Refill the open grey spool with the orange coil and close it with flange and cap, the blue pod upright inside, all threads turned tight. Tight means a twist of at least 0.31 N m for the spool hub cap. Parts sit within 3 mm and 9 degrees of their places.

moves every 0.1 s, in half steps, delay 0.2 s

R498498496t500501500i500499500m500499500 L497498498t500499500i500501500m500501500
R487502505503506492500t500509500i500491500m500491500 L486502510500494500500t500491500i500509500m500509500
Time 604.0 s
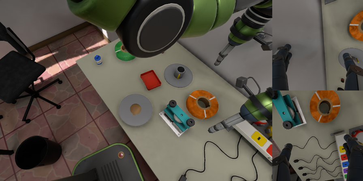C563 R575604279500600500591500542126t500425646i512574647m488574647e537522224 L592591339543588520420548463126t500575645i512426647m488426647e503528298

R469508520507516483500t500512500i500488500m500488500 L469510527498484499500t500488500i500512500m500512500
R433510521509528477500t500511500i500489500m500489500 L441520549496472499500t500489500i500511500m500511500
R401506511506534477500t500510499i500490499m500490499 L416528566492462497500t500489500i500511500m500511500
R378502492502538480500t500511500i500489500m500489500 L400532576492454497500t500489500i500511500m500511500
R369496478502538484500t500511500i500489500m500489500 L391536574491450499500t500489500i500511500m500511500
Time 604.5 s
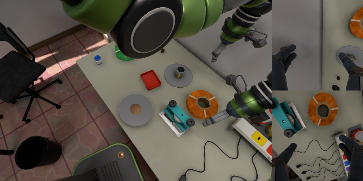C563 R569605282510599503594490531106t500438646i512561647m488561647e530529220 L586594345541588523425547454107t500563646i512439647m488439647e500530299

R369494466504540488500t500512500i500488500m500488500 L387536569491450499500t500489500i500511500m500511500
R372496459504540491500t500511500i500489500m500489500 L383536564491450499500t500489500i500511500m500511500
R376500454506542495500t500505500i500496500m500496500 L379534556491448499500t500489500i500511500m500511500
R378506448507542497500t500510499i500492499m500492499 L376534550490446500500t500489500i500511500m500511500
R381512443509542501500t500503500i500496500m500496500 L372532542488446499500t500489500i500512500m500512500
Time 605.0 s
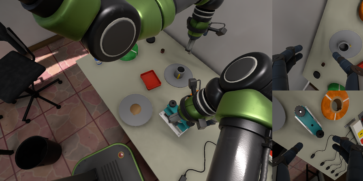C563 R540605277522598499598478502072t500455646i512544647m488544647e508546202 L561602362532589531449544426073t500546646i512456647m488456647e486537303

R383520437509542504500t500509499i500492499m500492499 L370532535488446499500t500488500i500512500m500512500
R388526433508540506500t500521496i500483498m500483498 L367530525488444499500t500488500i500512500m500512500
R391532430507538510500t500499500i500500501m500500501 L365530517488444499500t500497499i500502499m500502499
R396536426508538513500t500493501i500505501m500505501 L364528509487444498500t500489497i500509498m500509498
R400538424507538515500 L364526502486442500500t500495500i500505500m500505500
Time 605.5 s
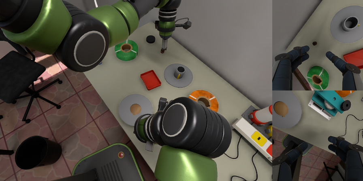C563 R514609264520598498593480469043t500471644i512531646m488531646e494553180 L532609372519592533486536408039t500528646i512472647m488472647e471544302

R404538422507538517500 L364524492486440500500
R405534420506536519500 L363524482484438498500t500497500i500502500m500502500
R414526424505532521500 L364522470482438497500t500484494i500512496m500512496
R429518435504526518500 L369518461482436497500t500500501i500501500m500501500
R452512456502518514500 L372516449480436498500t500504501
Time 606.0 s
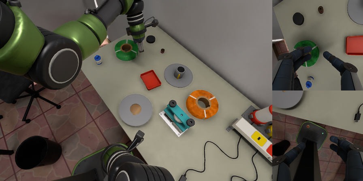C563 R492617248508600499582493443062t500460646i512539647m488539647e489552156 L501616371506596528530525408026t500521645i512478646m488478646e457549295

R476506475501510508500 L376514439480434498500t500508503
L382510428476432495500
L390506420477428494500
R500500500 L406500418477434494500
L426498425480444493500
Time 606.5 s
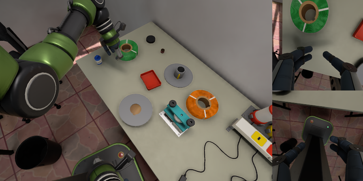C563 R483619241500600500575500434062t500460646i512539647m488539647e489549144 L472619358499599512573510432026t500522646i512479646m488479646e447552281

L453496445486462495500
L478498469491478499500
L493498490497492500500
hold
L500500500
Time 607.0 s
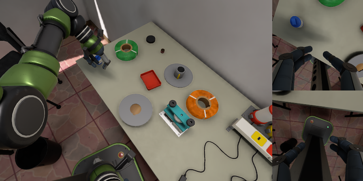C563 R483619241500600500575500434062t500460646i512539647m488539647e489549144 L460619346500600500591500459026t500522646i512479646m488479646e445553267

hold
B504501504
B515505516
B529509531
B541513543
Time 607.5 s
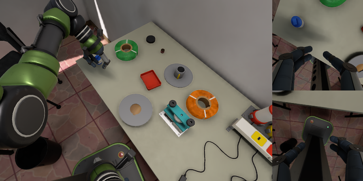C563 R484619241500600500576500435062t500460646i512539647m488539647e489549145 L459619346500600500592500460026t500522646i512479646m488479646e445553267

B548516550
L506504509 B550518553
B548517550
B540514543
B529510531
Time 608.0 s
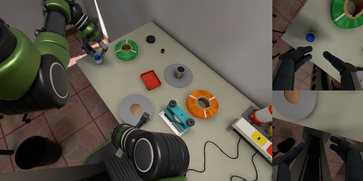C563 R497619266499600500586500449062t500460646i512539647m488539647e515549168 L454619365500600500597500477026t500522646i512479646m488479646e452553282

B514505517
hold
hold
hold
hold
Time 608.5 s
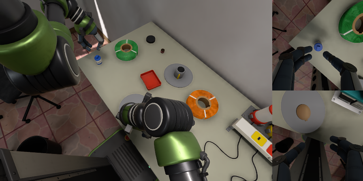C563 R499619277500600499590500456062t500460646i512539647m488539647e530549184 L449619372500600500599500485026t500522646i512479646m488479646e456553291

hold
hold
hold
hold
hold
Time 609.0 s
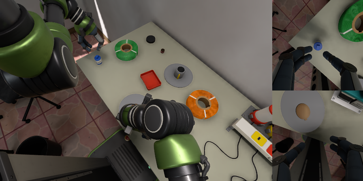C563 R500619276500600500590500456062t500460646i512539647m488539647e529549184 L450619372500600500599500484026t500522646i512479646m488479646e456553292

L497516493
L500534493
L499550494
L500554497
L500548497
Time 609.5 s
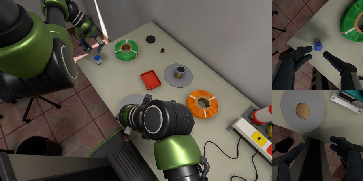C563 R499619276500600500590500456062t500460646i512539647m488539647e529549184 L449622371500600500599500484026t500522646i512479646m488479646e456553292

L500534497
L500518497
hold
hold
hold
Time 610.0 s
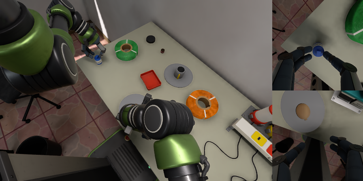C563 R499619276500600500590500456062t500460646i512539647m488539647e529549184 L449631371500600500599500484026t500522646i512479646m488479646e455553293

hold
Lt500495500i500504500m500504500
L500500497500502500500i500505500m500505500
Lt500494500
Lt500494500i500505500m500505500
Lt500494500i500505500m500505500
Lt500494500i500505500m500505500
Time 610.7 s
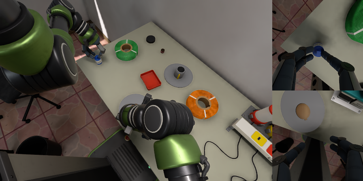C563 R499619276500600500590500456062t500460646i512539647m488539647e529549184 L449631370500600500599500484016t500517646i512483646m488483646e455553293

Lt500494500i500505500m500505500
Lt500499500i500505500m500501500
Lt500496498i500502499m500503499
Lt500492496i500505497m500506497
Lt500488494i500507496m500508496
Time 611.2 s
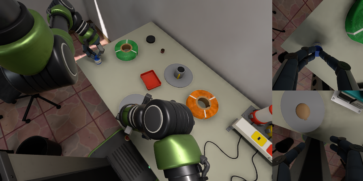C563 R499619276500600500590500456062t500460646i512539647m488539647e529549184 L449631370500600500599500484008t500512647i512488647m488487647e455553293

Li500508497m500508497
hold
Lt500490496i500508497m500509497
hold
hold
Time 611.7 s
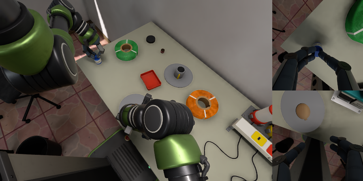C563 R499619276500600500590500456062t500460646i512539647m488539647e529549184 L449631370500600500599500484005t500510645i512488646m488487646e455553293

L503480500
L510460500
L536440498
L565434495
L599448492
L620468490
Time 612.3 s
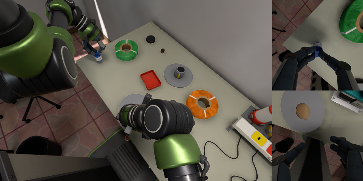C563 R499619276500600500590500456062t500460646i512539647m488539647e529549184 L453624371500600500599500484005t500510645i512488646m488487646e456553291

L632482491
L633488492
L633492492501498498500
L635492493
L635492490
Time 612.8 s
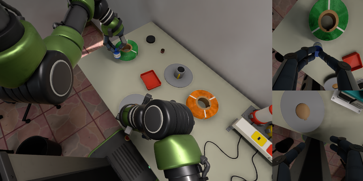C563 R499619276500600500590500456062t500460646i512539647m488539647e529549184 L480618369499600500599501484005t500510645i512488646m488487646e454552286

L636490488
L634490480500500497500
L632490473
L630490462
L627488455
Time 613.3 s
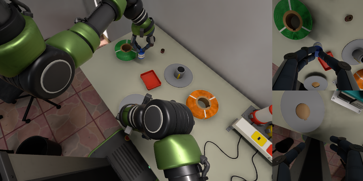C563 R499619276500600500590500456062t500460646i512539647m488539647e529549184 L510616366499600500599501484005t500510645i512488646m488487646e452553292

L625488449
L623488448
L621490446
L614494451498498499500
L589506460
